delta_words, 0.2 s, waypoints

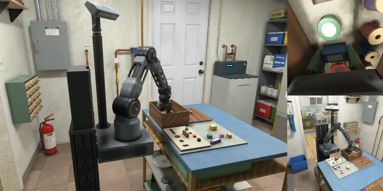R 143 505 1307, 0 100 -1, 96 0 27, 53. Base. Camera 561, 0 26 96, 100 1 0

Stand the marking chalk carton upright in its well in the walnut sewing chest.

R down 7 close 9 B500500500
